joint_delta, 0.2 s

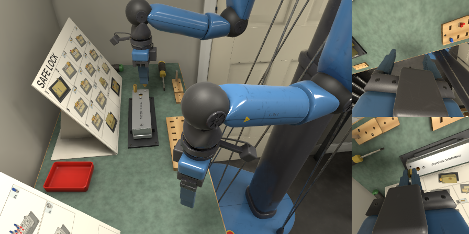R joints -11 0 107 0 -107 -159, 424 -148 114, 0 -1 -100, 17 99 -1, 11. L joints 16 -15 121 0 -107 -45, 331 286 114, 0 0 -100, -49 -87 0, 75. Torso joints 828. Base. Camera 419 570 575, -11 -74 -67, -99 13 2

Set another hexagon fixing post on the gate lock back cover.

R501496489502519429489 B500500500
